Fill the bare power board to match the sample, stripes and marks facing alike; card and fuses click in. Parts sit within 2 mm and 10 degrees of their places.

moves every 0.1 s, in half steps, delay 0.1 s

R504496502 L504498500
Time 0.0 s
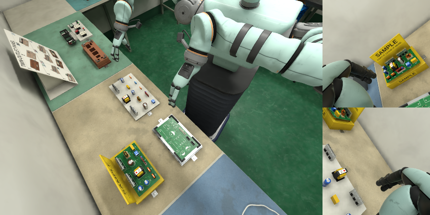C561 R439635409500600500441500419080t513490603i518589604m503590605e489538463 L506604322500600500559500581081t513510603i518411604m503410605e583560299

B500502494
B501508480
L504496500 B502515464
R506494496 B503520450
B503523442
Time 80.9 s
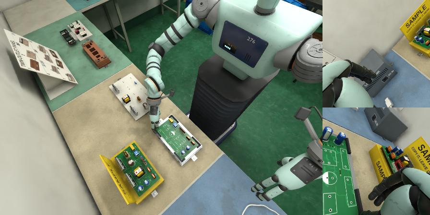C561 R480669324501600495480496402019t513523605i517555606m504555605e483642420 L556603257500600500579500562081t513510603i518411604m503410605e648570275

R444498546502536500500
R444498546502536502500e502508529
R444498546500536502500
R444500546500536500500
R444498546502536500500
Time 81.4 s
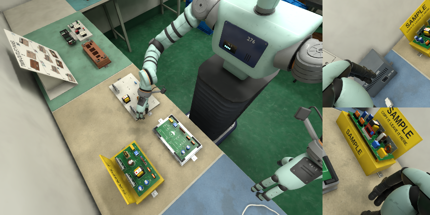C561 R464669336499600496447496415019t513523605i517555606m504555605e483643430 L556603257500600500579500562081t513510603i518411604m503410605e648570275

R444498546502536502500
R444502544500536502500
R449506543500534502500
R466512528502522502500
R485518513502510500500
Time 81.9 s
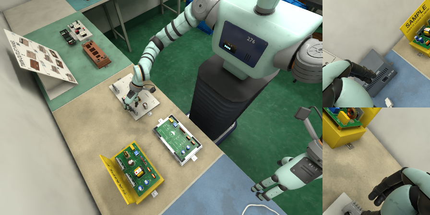C561 R448671348497600497422496437019t513523605i517555606m504555605e484644436 L556603257500600500579500562081t513510603i518411604m503410605e648570275

R497512505
R502502502
hold
hold
R500508502
R500518502500500502500t500504500i500496500m500498500
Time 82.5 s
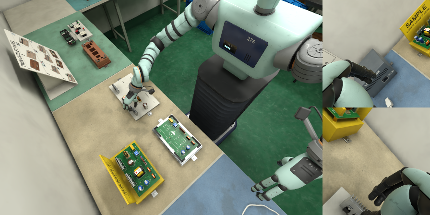C561 R448673349497600497421496438019t513523605i517555606m504555605e484644436 L556603257500600500579500562081t513510603i518411604m503410605e648570275

R500522502t500506500i500494500m500496500
R500520500i500494500
R502512500t500506500i500494500m500495501
Ri500494499m500495500
Rt500500499i500499499m500495500
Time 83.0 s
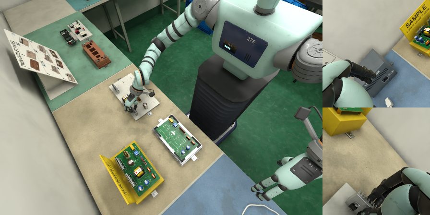C561 R448678349496600497421495438009t513528605i517549606m504550606e486646436 L556603257500600500579500562081t513510603i518411604m503410605e648570275

Rt500504499i500496499m500499499
Rt500509497i500494498m500499499
R502494502t501514496i500491497m500498498
R502484502t501515495i499490496m500496498
R502470500
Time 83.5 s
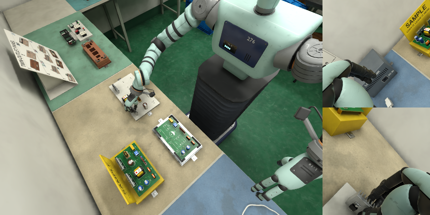C561 R448678349496600497421495438007t513529605i518548606m504549605e486646436 L556603257500600500579500562081t513510603i518411604m503410605e648570275

R515456489i499491497
R530450473
R551466451
R568486436
R575494430
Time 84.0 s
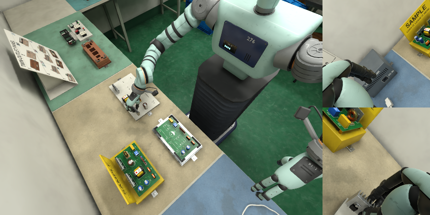C561 R454669342496600497421495438006t512529605i518548606m503549605e485645429 L556603257500600500579500562081t513510603i518411604m503410605e648570275

R576494428498498500500
R575496431e524504431
R575496431e526500430
R575496431e533500427
R575496431e535494427
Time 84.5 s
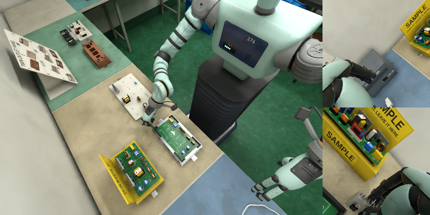C561 R475669322496600497422495438006t512529605i518548606m503549605e492648410 L556603257500600500579500562081t513510603i518411604m503410605e648570275

R575496431e522476431
R573496431e522472431
R568500436498500500500e533478435
R562502443
R540510465
